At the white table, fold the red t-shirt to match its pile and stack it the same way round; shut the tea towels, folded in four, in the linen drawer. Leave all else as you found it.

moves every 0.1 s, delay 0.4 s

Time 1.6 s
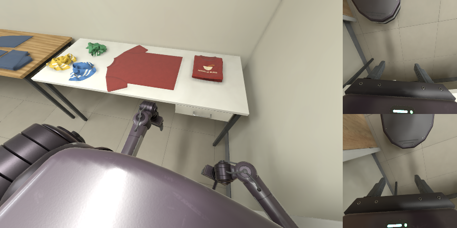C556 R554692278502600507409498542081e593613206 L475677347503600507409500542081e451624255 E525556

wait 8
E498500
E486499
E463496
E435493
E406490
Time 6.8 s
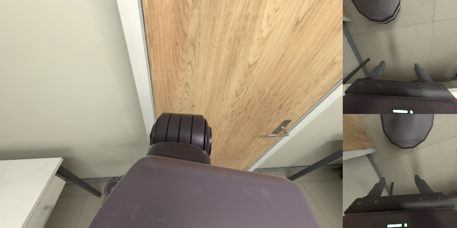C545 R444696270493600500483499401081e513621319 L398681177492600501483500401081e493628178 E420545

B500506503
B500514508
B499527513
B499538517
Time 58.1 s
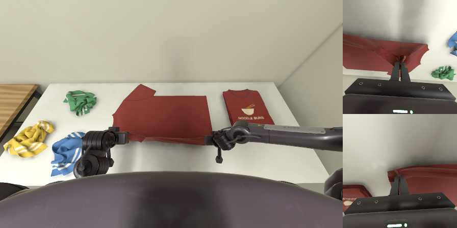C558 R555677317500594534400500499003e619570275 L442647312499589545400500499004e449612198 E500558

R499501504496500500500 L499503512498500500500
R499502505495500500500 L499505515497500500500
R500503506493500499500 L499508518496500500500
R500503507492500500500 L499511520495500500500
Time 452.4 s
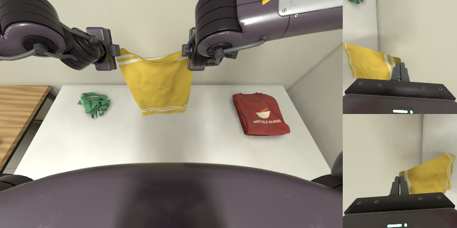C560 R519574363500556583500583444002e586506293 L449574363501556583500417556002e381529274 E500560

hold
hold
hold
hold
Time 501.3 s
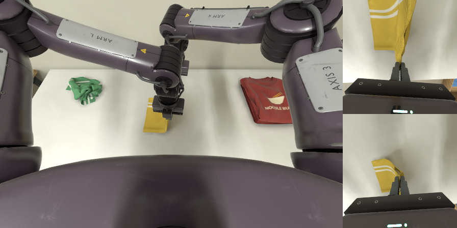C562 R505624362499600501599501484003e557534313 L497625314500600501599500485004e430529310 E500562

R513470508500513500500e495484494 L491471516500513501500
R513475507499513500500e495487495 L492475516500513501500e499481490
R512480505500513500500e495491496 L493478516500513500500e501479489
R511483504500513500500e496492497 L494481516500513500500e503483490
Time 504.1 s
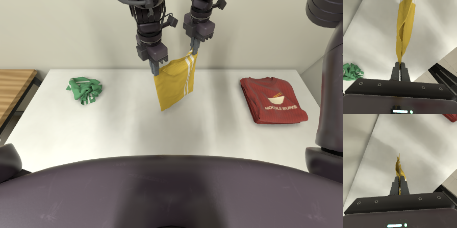C562 R524591374499600500560501420003e559513305 L485591344500600501560501420004e428502297 E500562

B499499499
B496495496
B492489492
B487482487
B482476481
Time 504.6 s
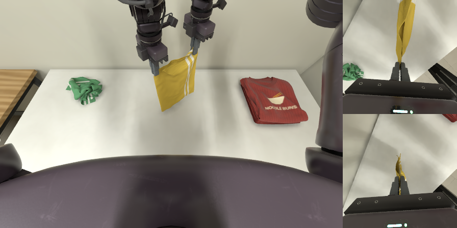C562 R524591374499600500560501420003e559513305 L485591344500600501560501420004e428502297 E500562

B477470477
B473465473
B469460469
B466456466
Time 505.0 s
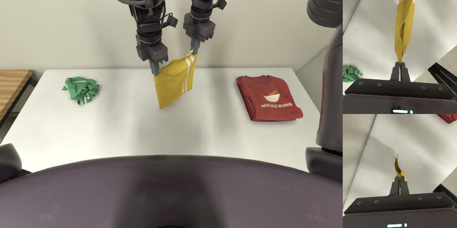C562 R525591373500600500560500420003e561513304 L485592344500600501560500420004e430502295 E500562

B463453463
B461451461
B459448459
B458446458
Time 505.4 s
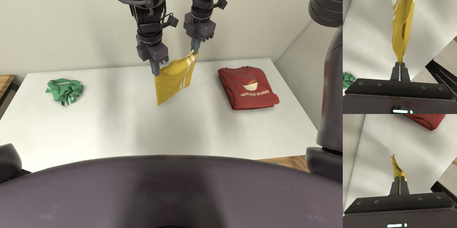C562 R524591373499600500560501420003e560513305 L485591344500600501560501420004e428502296 E500562

B457446457
B456446457
B457446458
B459448459
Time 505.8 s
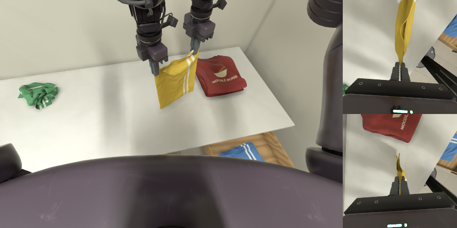C562 R524591373499600500560500420003e559513305 L485591344500600501560501420004e428502296 E500562

B461450461
B463453463
B465456466
B469460468
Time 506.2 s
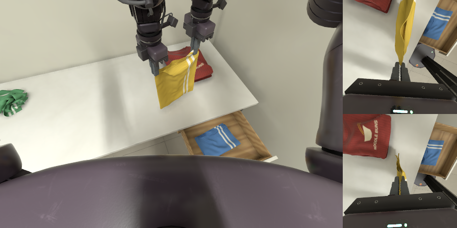C562 R524591373499600500560501420003e559513305 L485591344499600501560501420004e428502296 E500562

B473464472
B477470477
B481476481
B486482486
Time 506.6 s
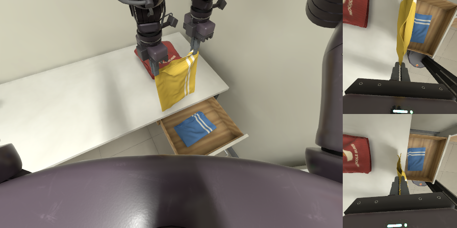C562 R524591374499600500560501420003e558513305 L485591344499600501560501420004e427502297 E500562

B491488491
B496494496
hold
hold
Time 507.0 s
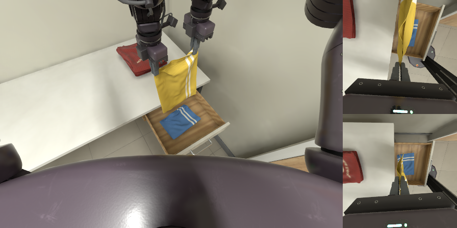C562 R523591374499600500560501420003e557513306 L484591345499600501560501420004e427503297 E500562

hold
hold
L501498497500500500500
hold
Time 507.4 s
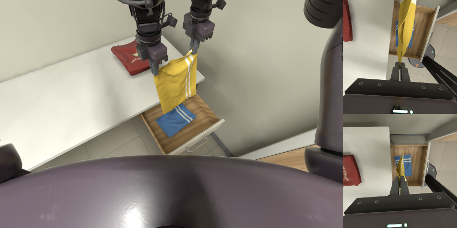C562 R523591374499600500560501420003e558513306 L484591345499600501560501420004e427503297 E500562

hold
L500500499
hold
hold
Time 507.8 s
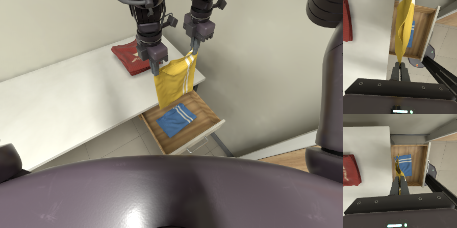C562 R524591373499600500560500420003e559513305 L485591344500600501560501420004e428502296 E500562

R500501498 L500501498
R501506497e496510502 L500506498e502508502
R501514497e496518501 L500514499e503516501
R500521498e495524501 L500520499e503523502
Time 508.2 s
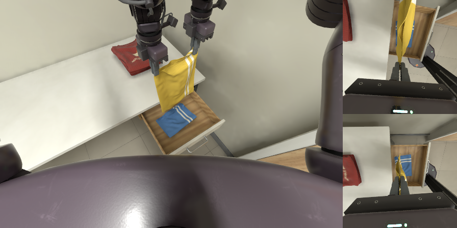C562 R524591374499600500560501420003e559513305 L485591344500600500560501420004e428503297 E500562

R500525499e496526502 L500525499e502525503
R500525499e497526503 L500526499e502525503
R500522498e497524502 L500521499e502523502
R500520498e496523502 L500519498e502522502
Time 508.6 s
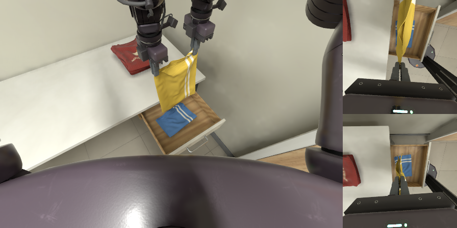C562 R524591374499600500560501420003e559513306 L485592345500600500560501420004e428503297 E500562

R501518497e496522502 L500518498e502520501
R501518497e496522501 L500518498e503520501
R500519498e495523501 L500518499e503521501
R500519499e495523501 L500518499e502522501
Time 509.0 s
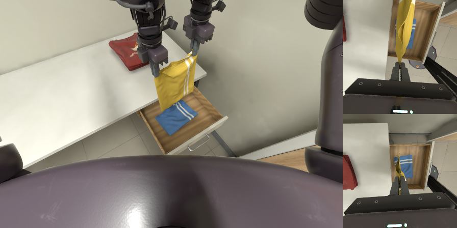C562 R524593374499600500560500420003e559514306 L485593344500600500560500420004e428503297 E500562

R500514499e494521501 L500514499e503519500
R500506498e494514500 L500507499e503512500
hold
hold
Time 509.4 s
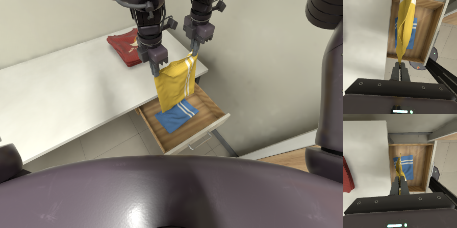C562 R524592374499600500560501420003e559514306 L485593344500600500560501420004e428503297 E500562

hold
hold
hold
hold
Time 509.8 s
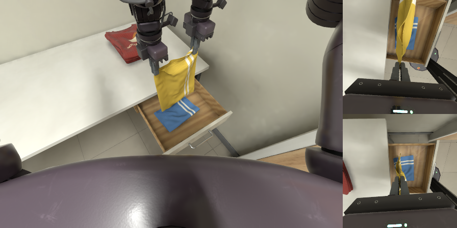C562 R524590374499600500560501420003e559513305 L485591345500600501560501420004e428502296 E500562

hold
hold
hold
R500503498 L499503498
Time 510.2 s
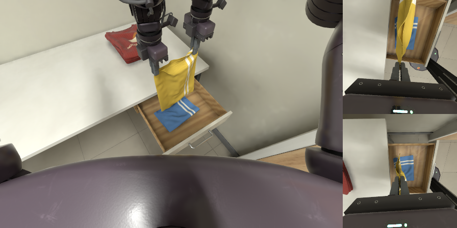C562 R524591374499600500560501420003e559513305 L485591345500600500560501420004e428503297 E500562

R500507499 L498507498
R499512499 L498511499
R499516499 L498514499
R499520499 L498519497
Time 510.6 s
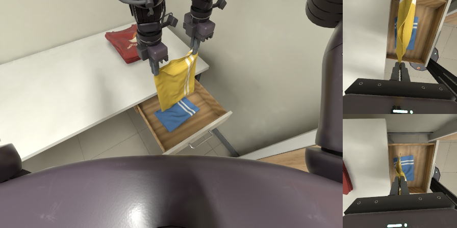C562 R524591374499600500560501420003e559513306 L485591345500600501560501420004e428503297 E500562

R499523498 L500522494499500500500
R502524495500500499500 L504521491
R505523492 L506519488
R508520488 L509517485
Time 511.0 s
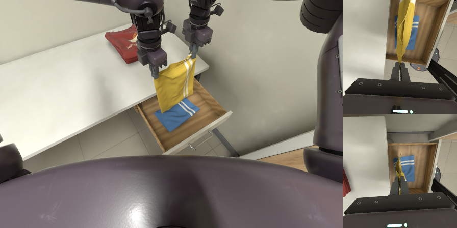C562 R523597374499600500560500420003e559516307 L484597344500600500560500420004e427505298 E500562

R511517484 L511515484
R513515482 L513513483
R513513482 L513512482
R513512482 L512511482
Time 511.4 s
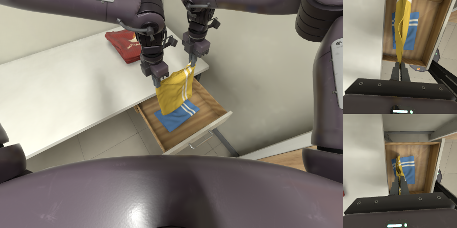C562 R524607372500600500560500420003e562520308 L486606340500600499560500420004e427509301 E500562

R513512481 L512511482
R513511481 L512511482
R513511481 L512511482
R513511482e515502495 L513511482
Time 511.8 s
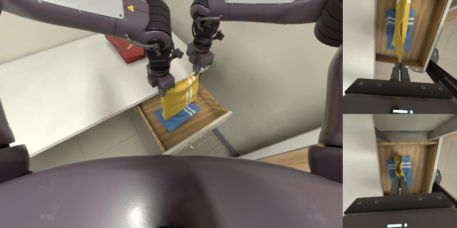C562 R530614365500600500560500420003e572522308 L491613334500600500560500420004e429512303 E500562

R513512482e514502495 L512511482
R513512482 L511512482
R512513482 L511513483
R512513482 L511513483e513506504
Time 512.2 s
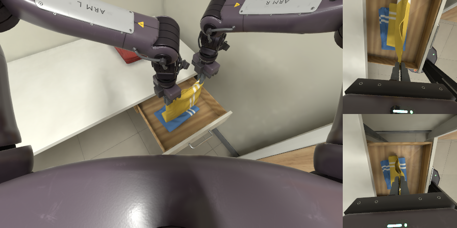C562 R535620357500600500560500420003e582523305 L497618326500600500560500420004e432515305 E500562

R512514482 L511513483
R512514483 L511513483
R512514483 L511514484
R511515483e515516495 L510515485
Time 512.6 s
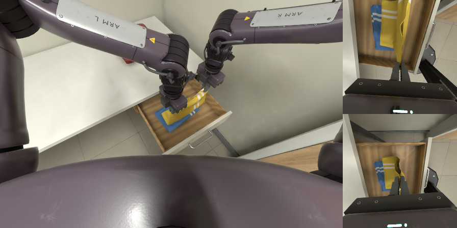C562 R541625350500600500560500420003e589524302 L502624319500600500560500420004e437518308 E500562

R510517485 L509517486
R508519488 L507519488
R506520490 L505520491
R504519493 L503518494
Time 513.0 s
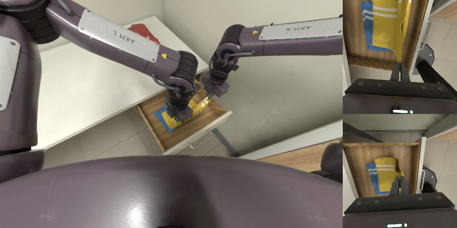C562 R547632342500600500560500420003e596527300 L507630312500600500560500420004e443521310 E500562

R502516496 L501516495
R501512497 L500512497
R500508498 L500508498
R499504498 L500503498
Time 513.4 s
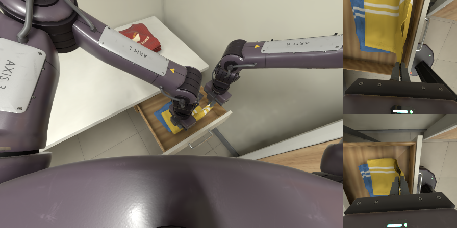C562 R550641338500600500560500420003e600533298 L510638308499600499560500420004e448527311 E500562

R499500499
hold
hold
hold
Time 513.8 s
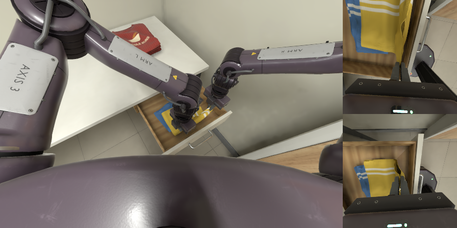C562 R551646337500600500560500420003e601536299 L511643307500600499560500420004e450531312 E500562

hold
L498499499
R498499500
hold
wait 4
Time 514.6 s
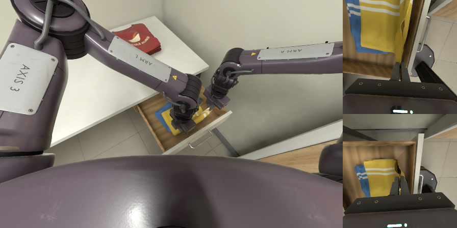C562 R551646337500600500560500420003e600537299 L511643307500600500560500420004e450531312 E500562

hold
R498500502 L497501502
R496501505 L495502506
R494503508 L493504509500501500500
R493505510500501500500 L491506512
R492507512 L489508515500501500500
R491509514500501499500 L489510516500501499500
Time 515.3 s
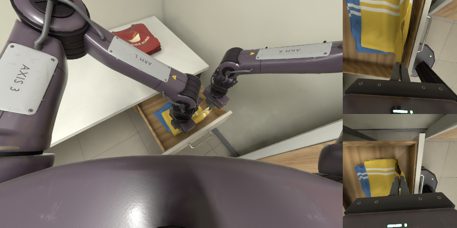C562 R550646338500600500560500420003e600537299 L510644308500600500560500420004e450531312 E500562

R491511514500502499500 L489512517500501499500
R491512514 L488513516499501499500
R491512514499501500500 L489514516499501499500e498505501
R491512514499501499500 L489514516499502500500e500505501
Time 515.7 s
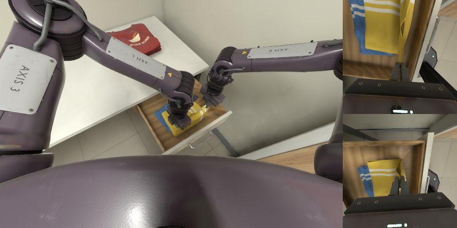C562 R547649343500600500559500419003e596539302 L507647314500600499559500419004e448532313 E500562

R492513514499501499500 L490513516e497510502
R492513513499501499500 L490514515500501499500e495513502
R491513513500501499500 L489515515500501499500e493516502
R492514512 L489515515e492518502
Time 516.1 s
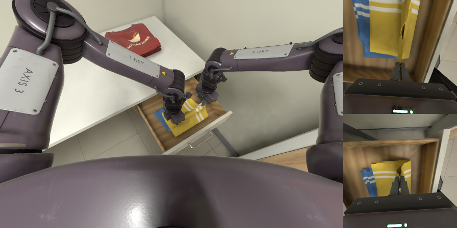C562 R543655350501600498557498418003e588543307 L502653321501600498558498418004e445535313 E500562

R492514512500501500500e481521505 L490515515499501500500e496518501
R493514512 L490516514e497519502
R493515512500501499500 L490516514500501500500e496521501
R493514512 L491516514500501499500
